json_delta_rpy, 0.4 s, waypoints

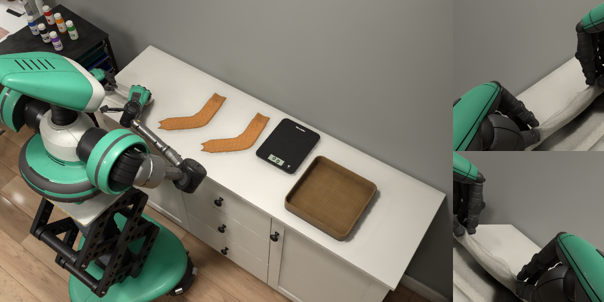R 433 141 854, 39 34 -86, 79 36 50, 0, tips 16 36 125, 21 51 126, 4 50 126, -12 47 122, -28 49 109. L 420 272 855, 46 -24 -86, -85 17 -50, 0, tips 15 -39 125, 21 -55 127, 4 -53 126, -12 -47 122, -27 -49 110. Base. Camera -383 -978 2328, 45 37 -82, 59 -81 -5

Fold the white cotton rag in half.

{"right": {"position": {"x": -7.7, "y": -0.4, "z": -24.8}, "rotation": {"roll": 0.1, "pitch": -0.1, "yaw": 0.0}, "thumb": {"thumb_x": 0.0, "thumb_y": 8.0, "thumb_z": -2.0}, "index": {"index_x": -1.0, "index_y": -7.0, "index_z": -2.0}, "middle": {"middle_x": 0.0, "middle_y": -3.0, "middle_z": -2.0}, "ring": {"ring_x": 0.0, "ring_y": -0.1, "ring_z": 0.0}, "little": {"little_x": 0.1, "little_y": 0.0, "little_z": 0.0}}, "left": {"position": {"x": -9.2, "y": -0.6, "z": -22.5}, "rotation": {"roll": -0.1, "pitch": 0.1, "yaw": -0.1}, "thumb": {"thumb_x": 0.1, "thumb_y": -7.9, "thumb_z": -3.0}, "index": {"index_x": 0.0, "index_y": 9.0, "index_z": -3.0}, "middle": {"middle_x": 0.8, "middle_y": 4.5, "middle_z": -1.9}, "ring": {"ring_x": 0.0, "ring_y": -0.4, "ring_z": 0.0}, "little": {"little_x": 0.1, "little_y": 0.0, "little_z": 0.0}}, "base": {"forward": 0.1, "left": 0.0, "turn_left": 0.0}}
